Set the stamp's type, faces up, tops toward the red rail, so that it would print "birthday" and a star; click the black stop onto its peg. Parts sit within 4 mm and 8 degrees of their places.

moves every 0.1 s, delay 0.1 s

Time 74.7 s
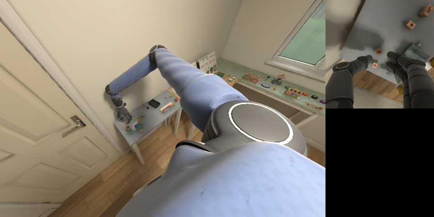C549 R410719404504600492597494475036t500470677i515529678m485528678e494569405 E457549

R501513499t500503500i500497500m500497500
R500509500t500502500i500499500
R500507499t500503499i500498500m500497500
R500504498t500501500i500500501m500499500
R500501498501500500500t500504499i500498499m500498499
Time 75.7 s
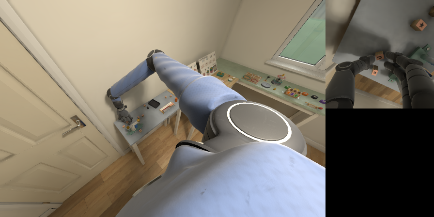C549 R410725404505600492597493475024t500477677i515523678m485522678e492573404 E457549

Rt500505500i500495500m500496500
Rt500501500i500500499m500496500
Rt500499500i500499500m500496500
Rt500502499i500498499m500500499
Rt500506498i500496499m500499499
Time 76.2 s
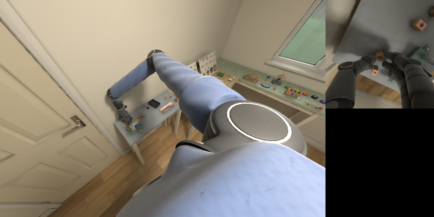C549 R410725404505600492597494475016t500479677i515520678m485517678e492573404 E457549

Rt500507498i500496499m500499499
Ri500495499
Rt500504499
Ri500494498
hold
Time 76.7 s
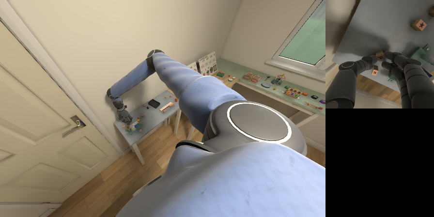C549 R410725404505600492597494475013t500483676i515520678m485516677e492573404 E457549

R500497499
R502489499
R505479501500501500500
R514471506500504499500
R525468511500507499500
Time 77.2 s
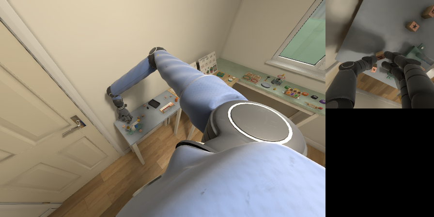C549 R413718405505600492596493473013t500482676i515520678m485516677e498568406 E457549

R534473515500509498500
R540480519499511498500
R543489521499512498500e533494509
R544495522500512497500
R543497521500512497500
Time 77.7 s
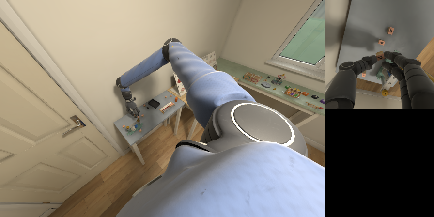C549 R434708416506599491588491454013t500482676i515520678m485516677e518560411 E457549

R545498521499512497500
R546498521499512498500
R546498522499512498500
R545498522499512497500e530500500
R544499521500512497500e528498499
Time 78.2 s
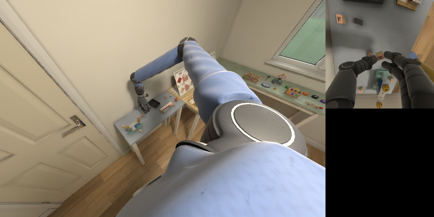C549 R457708427507599488576487436013t500482676i515520678m485516677e536561413 E457549

R544498521500512498500
R545499521499512498500
R545498522499512498500
R546498522499512497500
R546498522499512497500e523502496
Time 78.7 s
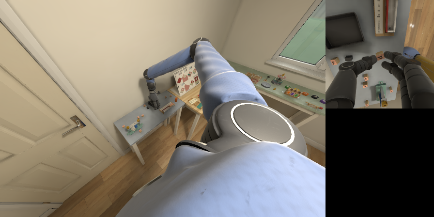C549 R484709441508598484557482420013t500482676i515520678m485516677e557561411 E457549

R544498521499513498500e522501496
R544499521499512498500e519502496
R543500521499511498500e517504495
R538505518500510498500e512507496
R531510514500509499500
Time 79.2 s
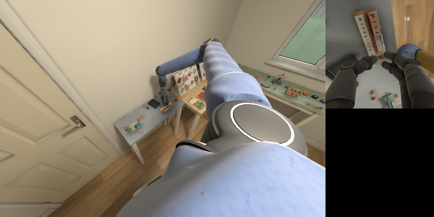C549 R506710452506598480538479410013t500482676i515520678m485516677e567561409 E457549

R520512509500506499500
R509510504
R502505500
hold
hold
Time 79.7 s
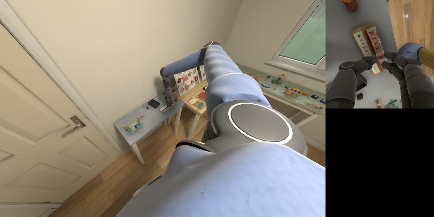C549 R514716456506598479532478408013t500482676i515520678m485516677e569565408 E457549

hold
R501504498499501500500
R501509497498502499500
R500510498499501499500
R500507499
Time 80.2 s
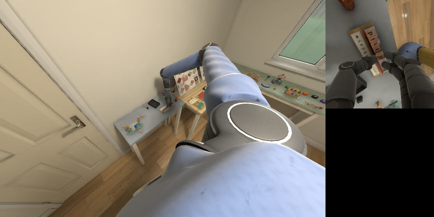C549 R514719455507597477530477408013t500482676i515520678m485516677e567567409 E457549

R500504498
R500501498
R499500499
R499499500501500501500
R500500499503500503500
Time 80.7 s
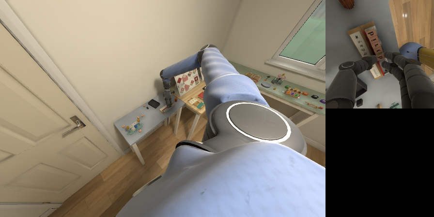C549 R514721455506597478530477408013t500482676i515520678m485516677e566568409 E457549

R502501497505500505500
R503501496506500505500
R503500497506500505500
R502500498504500504500
R502500499502500503500
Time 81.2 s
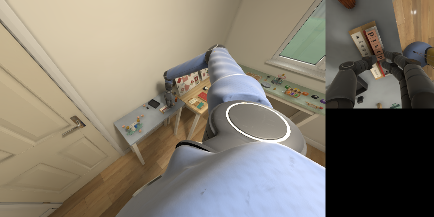C549 R514722455498599487532488406013t500482676i515520678m485516677e577568406 E457549

hold
hold
hold
hold
hold
R501498498
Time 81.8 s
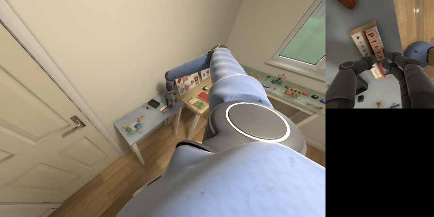C549 R515723455497599487532489406013t500482676i515520678m485516677e579568406 E457549

hold
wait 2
Rt500502499i500497499
Rt500499500i500499500
Rt500498500i500502500m500502500
Rt500497500i500503500m500503500
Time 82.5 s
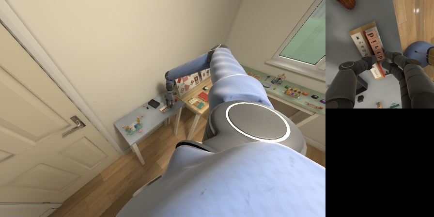C549 R515723455497599487532489406014t500482676i515520678m485516677e579568406 E457549

Rt500496500i500504500m500505500
Rt500494500i500504500m500505501
Ri500502500m500505501
hold
R499494498501501499500t500495500i500504500m500507501
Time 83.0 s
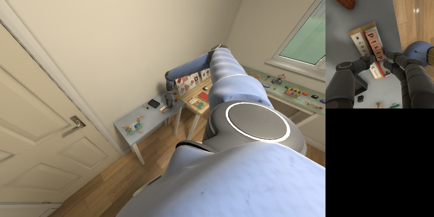C549 R515723455497599487532489406026t500475676i515524678m485522677e579568406 E457549

R498485498501503499500t500495500
R496480496501507499500t500496500
R493481495502512498500
R489484494502516497500e497496501
R488487493502518496500m500501500
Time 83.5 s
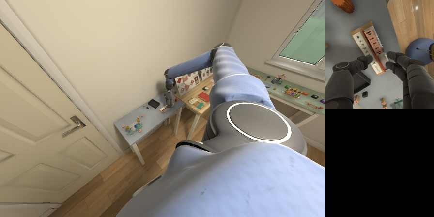C549 R513715454498600491518491402035t500470677i515528678m485528678e582564405 E457549

R488489493502518496500
R488492494502517496500
R488494494501517496500
R488496494501518496500
R488497494500518496500
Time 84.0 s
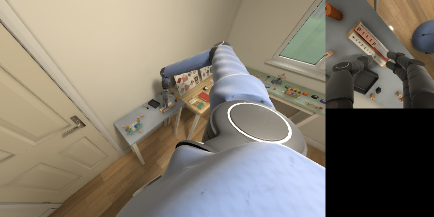C549 R507712452502600493487494401036t500470677i515528678m485528678e580564406 E457549

R488498493500517495500
R488499493500517495500e479505505
R488498494499518496500e479504505
R488498494499518496500
R489498494499517496500
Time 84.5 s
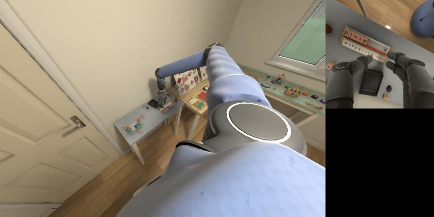C549 R500711449508599491450496413036t500470677i515528678m485528678e570567408 E457549

R488498494498517496500
R488498494497517496500
R489499495497518496500
R488499494497518497500
R489498495497517497500
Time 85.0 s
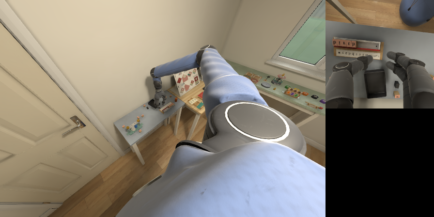C549 R494712446510598483424497435036t500470677i515528678m485528678e562571409 E457549

R489498494497517497500
R489498494497518498500
R489498494496518498500
R489498495496518498500e486508501
R488499494496517499500e491507499
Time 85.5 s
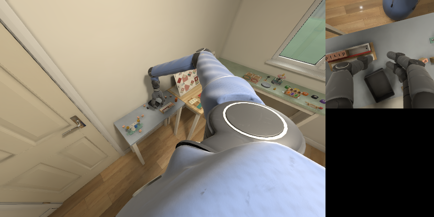C549 R487711443507596473406497465036t500470677i515528678m485528678e557575410 E457549

R489498494496517500500e495509499
R490498494496518500500e496510499
R490498495496518500500
R490499494496518501500
R489499493496518502500
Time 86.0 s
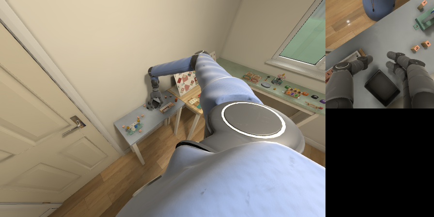C549 R481711441497594465400497498036t500470677i515528678m485528678e558578409 E457549

R490498493496518502500
R490498494496518502500
R490498494496518502500
R490499494496518503500
R490499493497518504500
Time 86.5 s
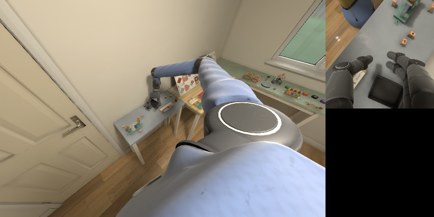C549 R475711439483591462405495530036t500470677i515528678m485529678e564582407 E457549

R490498493497518504500
R490498493497518504500
R490499493498518505500e524507492
R490499493499519505500
R490498493499519505500
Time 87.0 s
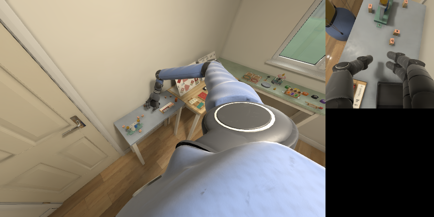C549 R469711436465587465421492560036t500470677i515528678m485529678e576586403 E457549

R490498493499518505500
R490498493499518505500
R489499492500519506500
R490499492501519506500
R490498491501519505500
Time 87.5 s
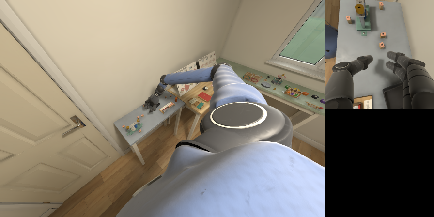C549 R462711433448583479447488584036t500470677i515528678m485529678e590589397 E457549

R489498492501518505500
R488499492502518506500e514504492
R489499492503519505500
R489499491503519505500
R488499491503519505500
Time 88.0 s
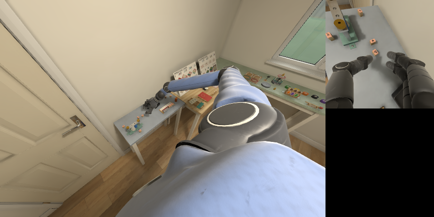C549 R456711430438578501481483597036t500470677i515528678m485529678e599592392 E457549

R489499491504519504500
R488500491504519504500
R488502491504519504500
R488504492505518503500
R489506493505516502500
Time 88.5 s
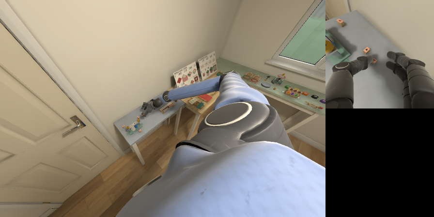C549 R449712427438572531521478595036t500470677i515528678m485529678e600601389 E457549

R491508493504513502500e489517498
R495508495503509501500e491513499
R498506496502505500500
hold
hold
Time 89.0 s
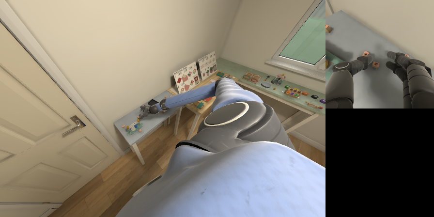C549 R446716426443570544537474589036t500470677i515528678m485529678e597606388 E457549

hold
hold
R499499499
hold
R498499499
hold
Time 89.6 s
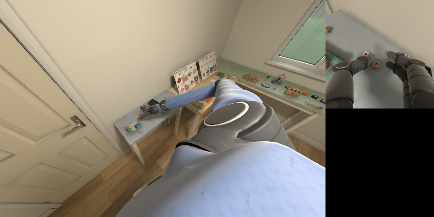C549 R446716426443569545538474589036t500470677i515528678m485529678e596607388 E457549

R499498499
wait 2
R500505499i500499500m500499500
R501512499
R501514498500499500500t500503499i500496499m500497499
R500512497t500503500i500497500m500496500
